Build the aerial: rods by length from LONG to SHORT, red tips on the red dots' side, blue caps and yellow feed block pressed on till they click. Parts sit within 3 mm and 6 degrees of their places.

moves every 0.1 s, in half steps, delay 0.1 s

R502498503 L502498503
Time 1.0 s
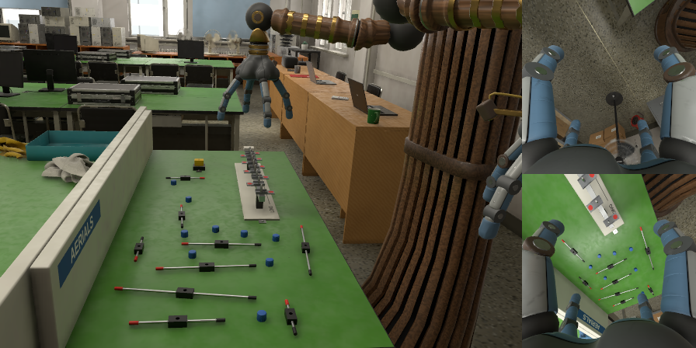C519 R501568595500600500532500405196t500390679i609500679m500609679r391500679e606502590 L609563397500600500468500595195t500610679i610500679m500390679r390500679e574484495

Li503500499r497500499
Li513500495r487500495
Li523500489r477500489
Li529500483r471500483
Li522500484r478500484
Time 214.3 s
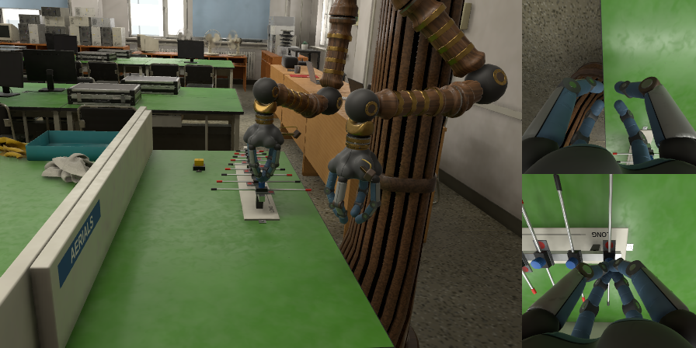C519 R508622609500600501438501422000t500491680i511498680m505511681r494503679e570570691 L566616522500600500438500422036t500528679i528500679m500472679r472500679e659534567

R502520503t500505497i495503497m497492496r503497498
R501530502t500509495i489503494m496487492r509497495
R501534502t500516490i478502486m496475484r520497487
R501540502t500523486i468502478m496465475r529496479
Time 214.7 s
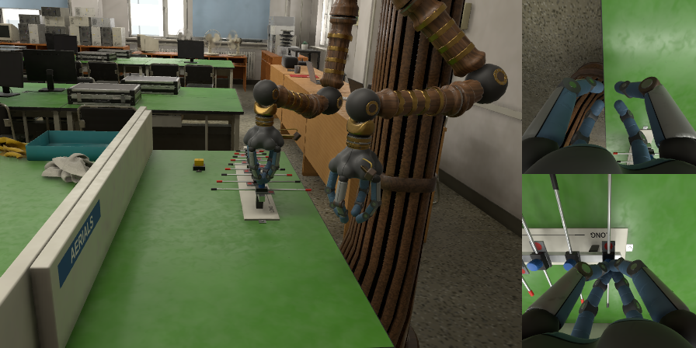C519 R508624610500600500438500422002t500491679i513499680m505512681r493504678e570570691 L566616522500600500438500422036t500528679i528500679m500472679r472500679e659534567

Ri469501478
hold
Rm495465476
Ri468501478r529495480
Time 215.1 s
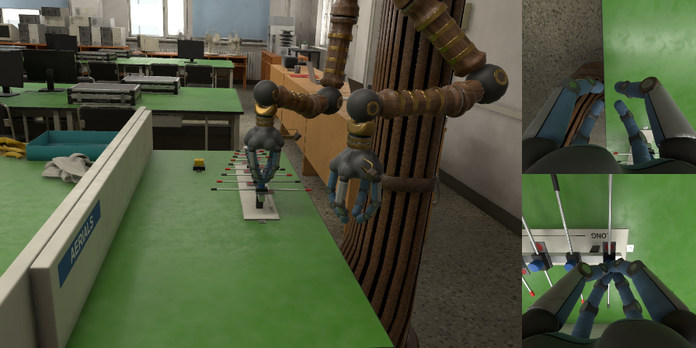C519 R509624610500600501438501422000t500493679i512499679m505512681r494505678e570570691 L566616522500600500438500422036t500528679i528500679m500472679r472500679e659534567

R499536498i469501479m496466477r528496481
R499518498t500510493i482501487m496479485r515496489
R500500500t500486499i507501496m496505495r489496498
R498490504t500475501i524501499m496524498r470496501
R494482515t500474501i525502501m496526500r470497502
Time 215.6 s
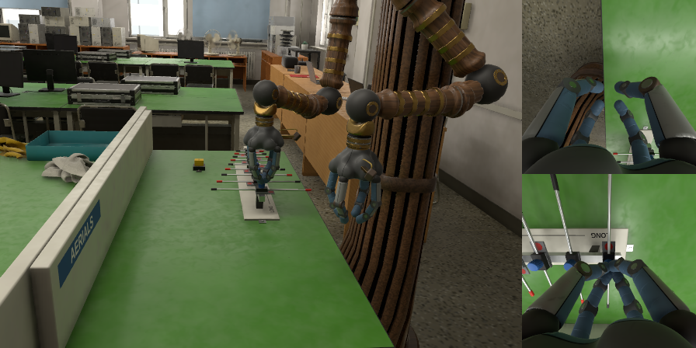C519 R509624609500600501438501422004t500489678i513498678m505512679r493503676e570570691 L566616522500600500438500422036t500528679i528500679m500472679r472500679e659535567

R482482538498498501500t500483500m497521502
R468486562498496501500m498509501
R452492585500492500500
R443496601500486500500t500499500
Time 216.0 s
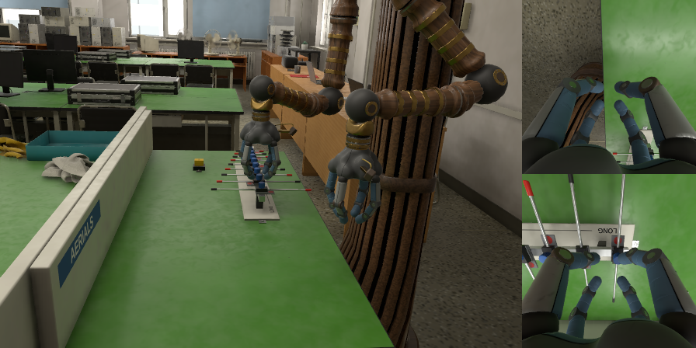C519 R504620616500600500439500421054t500463679i537500679m500537679r464500678e572570693 L566616522500600500438500422036t500528679i528500679m500472679r472500679e659534567

R436500610500480500500
R435502613503476501500
R435504613503476501500
R435506613501474502500
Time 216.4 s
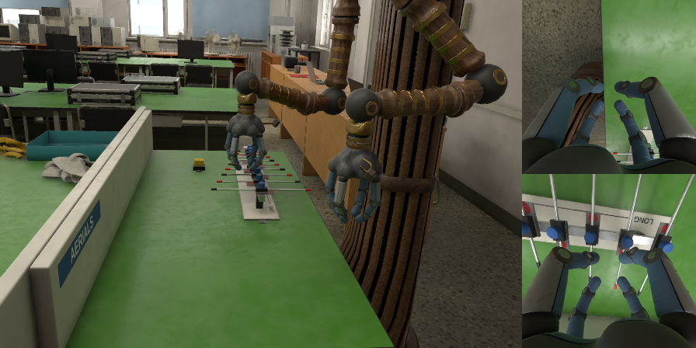C519 R491620640500600499451500413056t500462679i538500679m500537679r463500679e576571696 L566616522500600500438500422036t500528679i528500679m500472679r472500679e659534567

R435508613501474502500
R435508613503474501500
R435510613503474501500
R435512613501474502500
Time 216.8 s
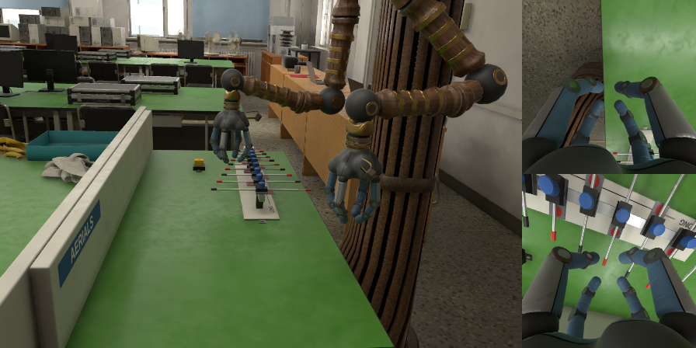C519 R477622664500600499469500405056t500462679i538500679m500537679r463500679e573571698 L566616522500600500438500422036t500528679i528500679m500472679r472500679e659534567

R434514611501474502500
R434514611501474502500
R437516612501474502500
R437518612503474501500
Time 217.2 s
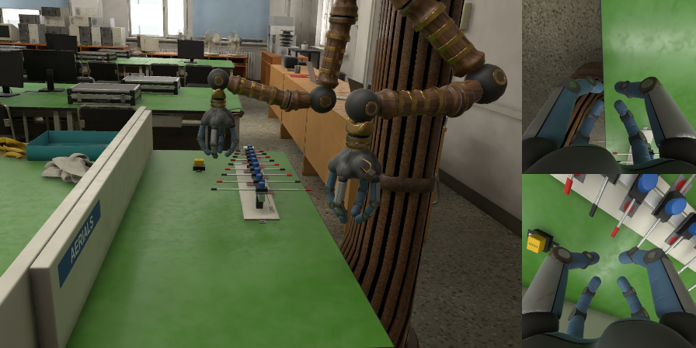C519 R462625688500600499489499401056t500462679i538500679m500537679r463500679e564570700 L566616522500600500438500422036t500528679i528500679m500472679r472500679e659534567

R436522610503476501500
R437524607501478502500
R443528599501482502500
R452532585502488503500
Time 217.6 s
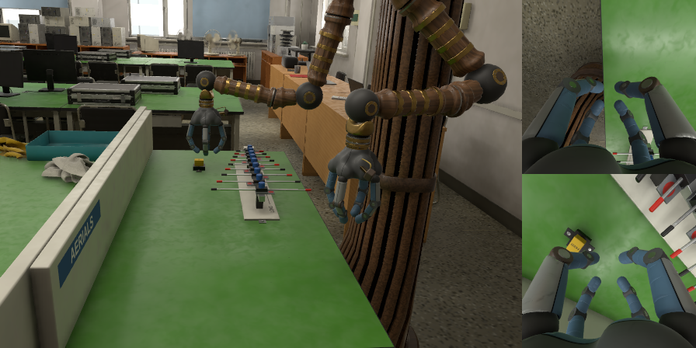C519 R450629709501600499505499400056t500462679i538500679m500537679r463500679e551567704 L566616522500600500438500422036t500528679i528500679m500472679r472500679e659534567

R463536565
R476536543
R489530520
R498522504
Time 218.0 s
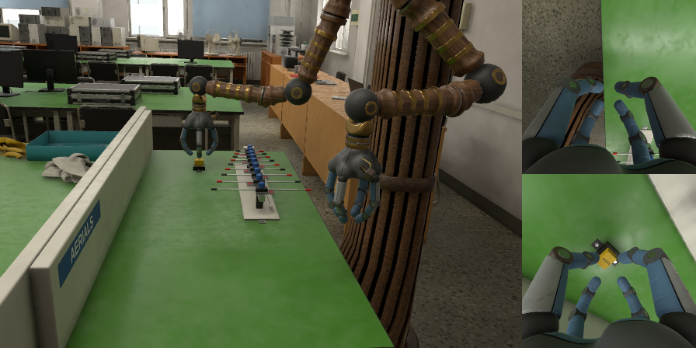C519 R440638727500600499513499401056t500462679i538500679m500537679r463500679e542564708 L566616522500600500438500422036t500528679i528500679m500472679r472500679e659534567

R502510499501498502500
hold
hold
hold
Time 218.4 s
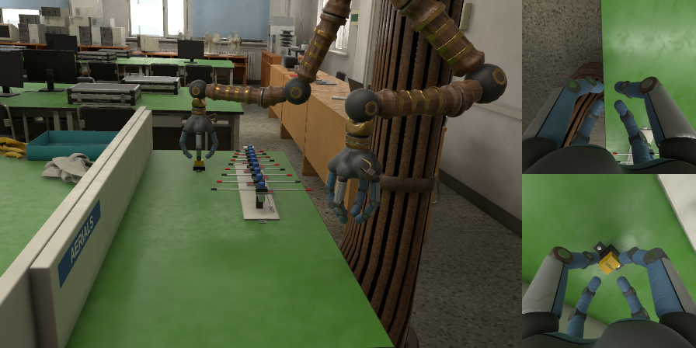C519 R439641728500600500514500401056t500462679i538500679m500537679r463500679e541564708 L566616522500600500438500422036t500528679i528500679m500472679r472500679e659534567

hold
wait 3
R503518501500502500500t500505500i495500500m500495500r505500500
R504534502502504499500t500511500i489500500m500489500r510500500
R504528502t500511500i488500500m500488500r511500500
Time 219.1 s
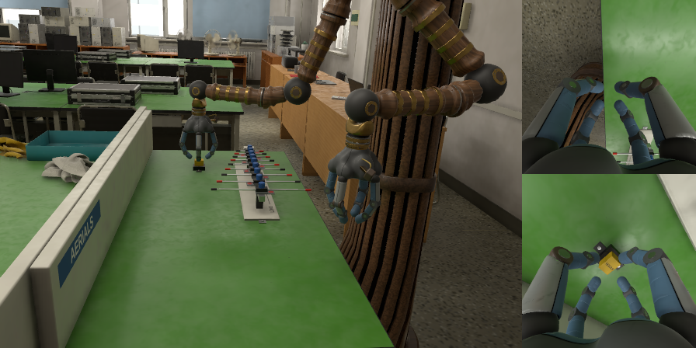C519 R439641728500600500514500401055t500463679i538500679m500537679r463500679e541564708 L566616522500600500438500422036t500528679i528500679m500472679r472500679e659534567

R503512501t500512500i488500500m500487500r512500500
R502504499t500503498i494500497m500494497r506500497
Rt500514491i476500485m500478486r524500486
Rt500526481i457500467m500461469r543500468
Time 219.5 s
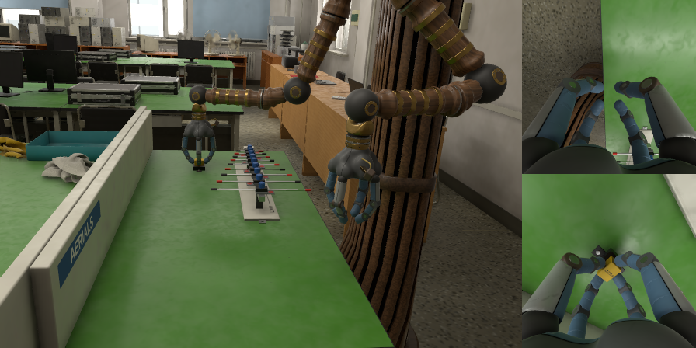C519 R440646728500600500512500401027t500477678i528500680m500523679r472500680e541564708 L566616522500600500438500422036t500528679i528500679m500472679r472500679e659534567

Rt500534473i446500452m500452456r553500452
Rt500532475i447500454m500454458r553501453
hold
Rt500531476m500454459r552500455
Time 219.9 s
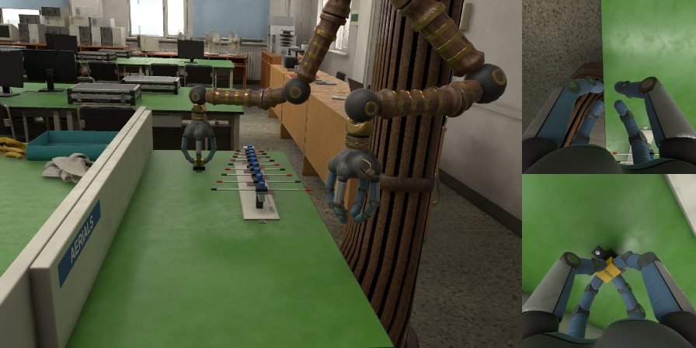C519 R440647728500600500512500401021t500480675i526500677m500520675r474500677e541564708 L566616522500600500438500422036t500528679i528500679m500472679r472500679e659534567

R503496501
R503486501
R504472502
R514452504
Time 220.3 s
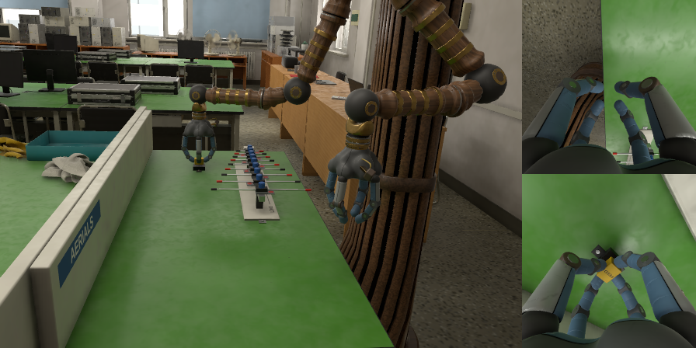C519 R440644728500600501512500401021t500480675i526500677m500520675r474500677e541564708 L566616522500600500438500422036t500528679i528500679m500472679r472500679e659534567

R529434507
R560428517
R590430525
R611440529
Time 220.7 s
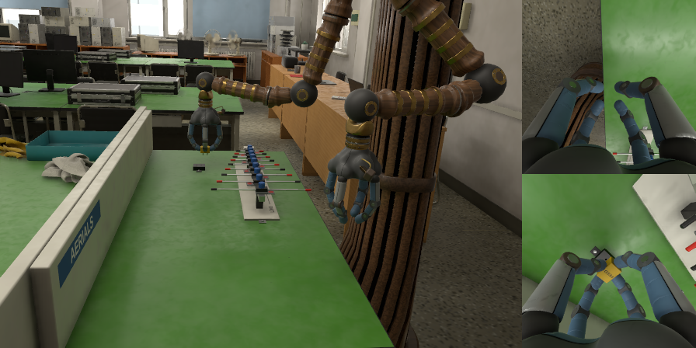C519 R449631730500600501512501401021t500480675i526500677m500520675r474500677e548566707 L566616522500600500438500422036t500528679i528500679m500472679r472500679e659534567

R617448532499502498500
R620460533
R619468531
R609480530
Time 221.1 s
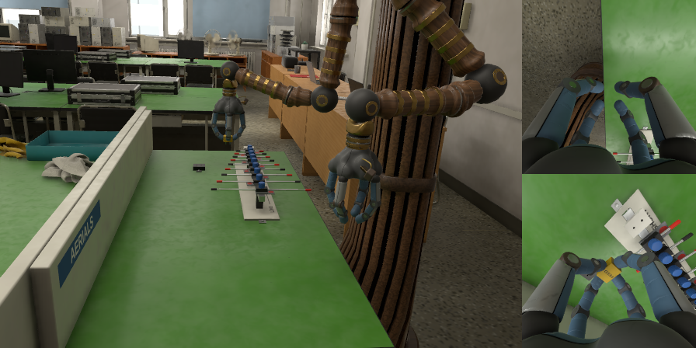C519 R470621736499600500512501401021t500480675i526500677m500520675r474500677e568570704 L566616522500600500438500422036t500528679i528500679m500472679r472500679e659534567

R593490526
R571502520
R549512514
R526518509
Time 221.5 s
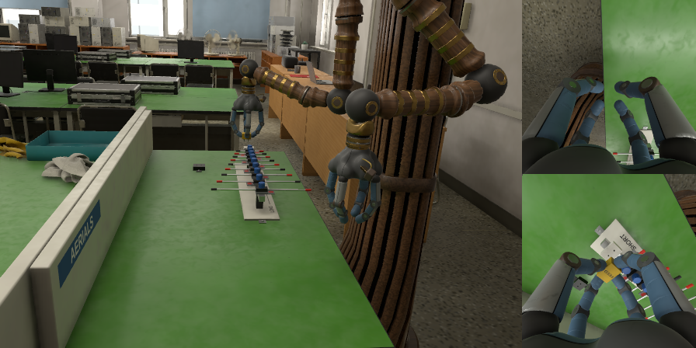C519 R490618741499600500511500401021t500480675i526500677m500520675r474500677e584571700 L566616522500600500438500422036t500528679i528500679m500472679r472500679e659535567

R506516503t500531477i448501454r552501454
R500512500
R500506500
hold
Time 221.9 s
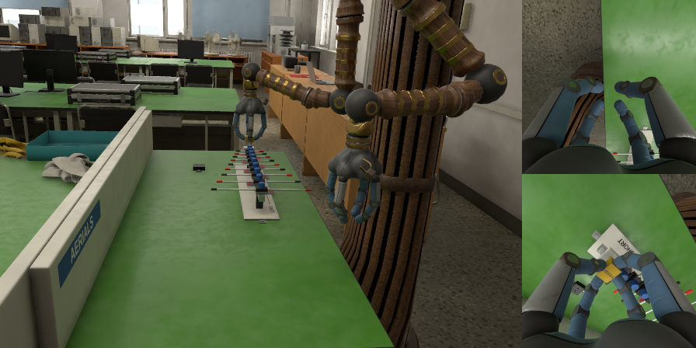C519 R493621742500600500511500401021t500480675i526500677m500520675r474500677e586571700 L566616522500600500438500422036t500528679i528500679m500472679r472500679e659534567

hold
R501510502
R500520504
R500520504
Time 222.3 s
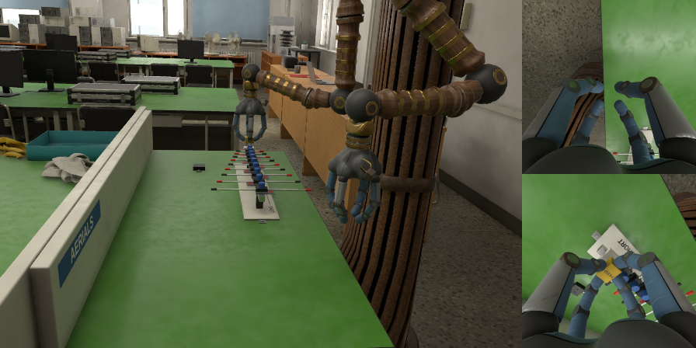C519 R493623742500600500511500401021t500480675i526500677m500520675r474500677e586571700 L566616522500600500438500422036t500528679i528500679m500472679r472500679e659534567

R501514502
R500510500
R500510500
hold
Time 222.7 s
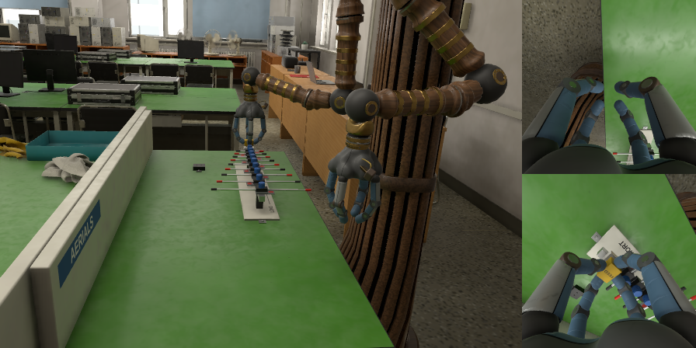C519 R493626743500600500511500401021t500480675i526500677m500520675r474500677e587571700 L566616522500600500438500422036t500528679i528500679m500472679r472500679e659534567

hold
hold
R502506499
R503514501
R501520502
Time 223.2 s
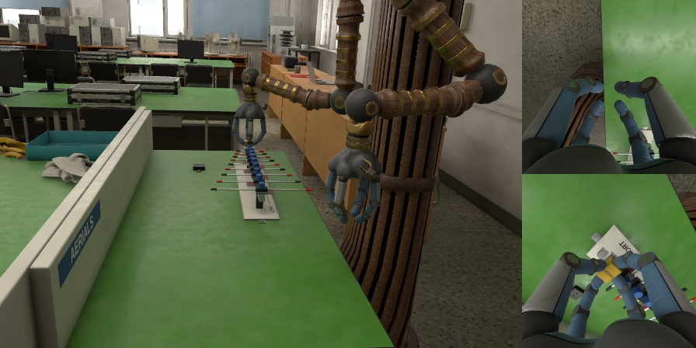C519 R493627743500600500511500401021t500480675i526500677m500520675r474500677e587571699 L566616522500600500438500422036t500528679i528500679m500472679r472500679e659534567

R500524500
R500532500t500531476i448500456r552500456
R500538500
R501540502
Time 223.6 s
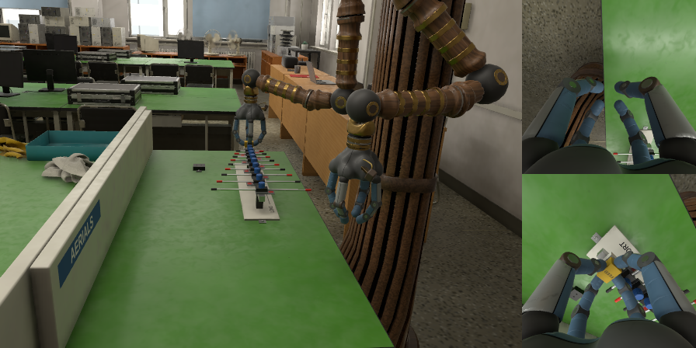C519 R493628743500600501511501401020t500480674i526500677m500520675r474500677e587570700 L566616522500600500438500422036t500528679i528500679m500472679r472500679e659534567

hold
hold
R500526500
R500512500
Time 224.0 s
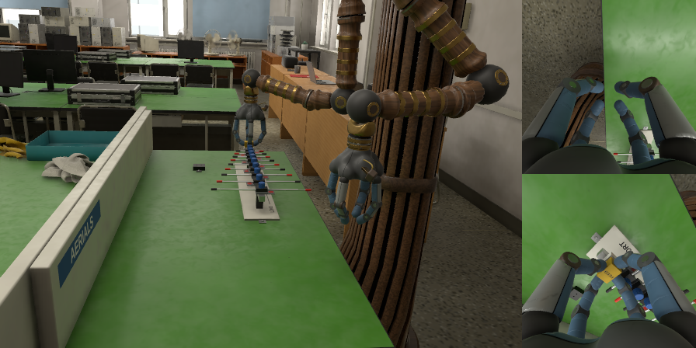C519 R493628743499600500511500401020t500480674i526500677m500520675r474500677e586571700 L566617522500600500438500422036t500528679i528500679m500472679r472500679e659534567

R500502500
R500494500
R500494500
R500494500
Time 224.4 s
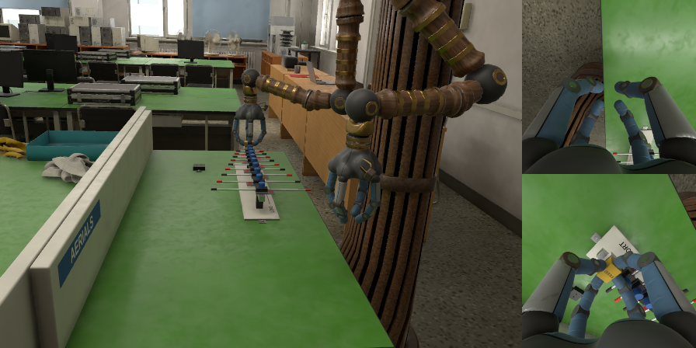C519 R493628743500600500511500401021t500480674i526500677m500520675r474500677e587571699 L566616522500600500438500422036t500528679i528500679m500472679r472500679e659535567

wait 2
R500496500t500517489i469500481m500473482r530500481
R500500500t500500499i499500500m500499500r501500500
Rt500499500i501500500m500501500r499500500
Rt500499500m500501500r499500500
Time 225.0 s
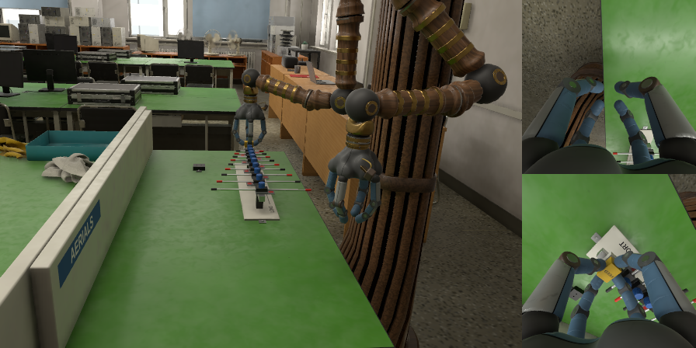C519 R493628743500600500511500401024t500478675i528500678m500522676r473500678e587571699 L566616522500600500438500422036t500528679i528500679m500472679r472500679e659534567

Rt500499499i500500499m500501499r499500499
Rt500498499i501500499m500502499r499500499
Ri502500500m500503500r498500500
Rt500499500i502500500
R501500502i501500500r499500500
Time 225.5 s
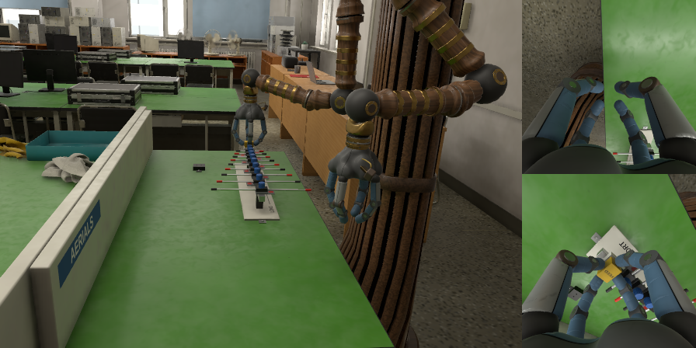C519 R493628743500600500511500401028t500476674i530500677m500523675r470500677e587571700 L566616522500600500438500422036t500528679i528500679m500472679r472500679e659534567

R502498503
R502488503i499500500m500503501
R501476502
R500464509m499500500
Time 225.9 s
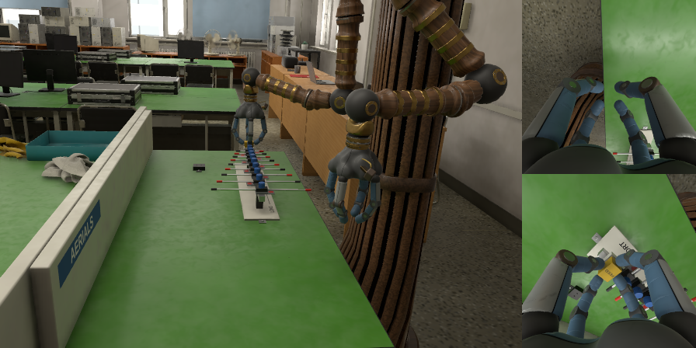C519 R493626743500600500511500401031t500475674i530500677m500526676r470500677e587571700 L566616522500600500438500422036t500528679i528500679m500472679r472500679e659535567

R498456522t500498502i501500501m500503501r499500501
R494450550t500495503i502500501m500505502r498500501
R491450578t500493503i503500501m500506502r498500501
R490458593r498500501
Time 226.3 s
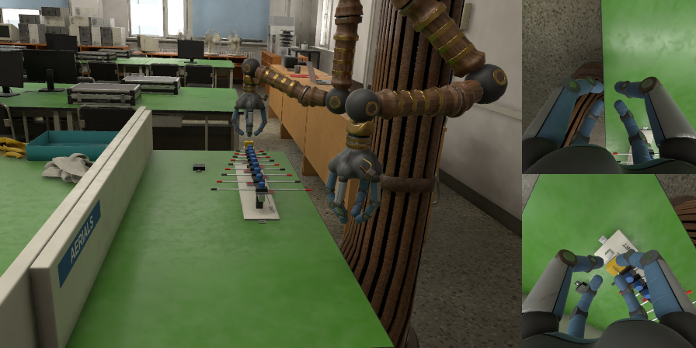C519 R493618748500600500511500401036t500473676i531500678m500528677r469500678e582571701 L566616522500600500438500422036t500528679i528500679m500472679r472500679e659534567

R490470593t500496502m500503501
R492484580
R493496561r499500500
R497506536
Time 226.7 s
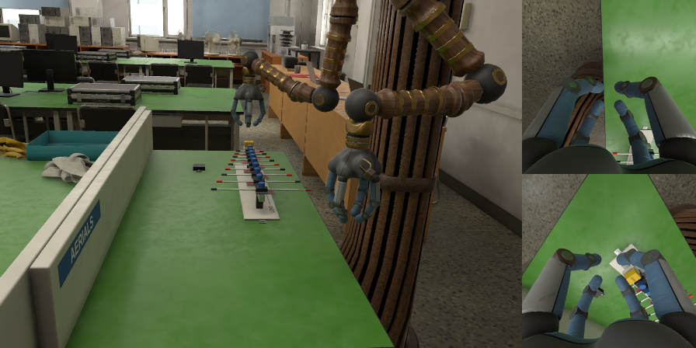C519 R491611769500600500511500401047t500467679i533500679m500533678r467500679e570570708 L566616522500600500438500422036t500528679i528500679m500472679r472500679e659534567

R500512516
R501508506
hold
hold
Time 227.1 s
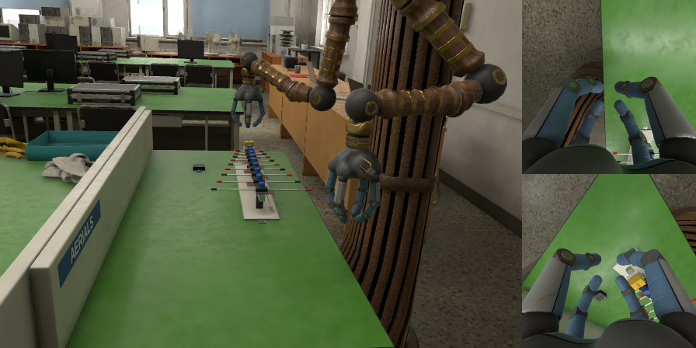C519 R490613773500600500511500401047t500467679i533500679m500533678r467500679e567570709 L566616522500600500438500422036t500528679i528500679m500472679r472500679e659534567

hold
hold
hold
hold
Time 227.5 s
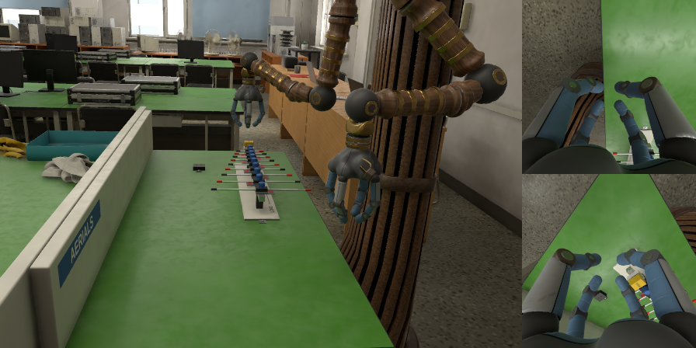C519 R490613773500600500511500401047t500467679i533500679m500533678r467500679e567570709 L566616522500600500438500422036t500528679i528500679m500472679r472500679e659534567

hold
hold
hold
hold
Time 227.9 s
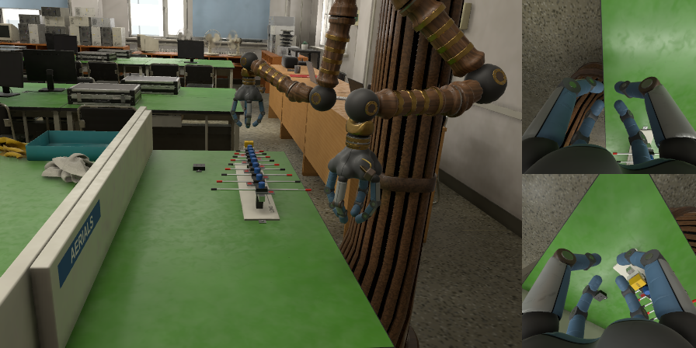C519 R490613773500600500511500401047t500467679i533500679m500533678r467500679e567570709 L566616522500600500438500422036t500528679i528500679m500472679r472500679e659534567

done
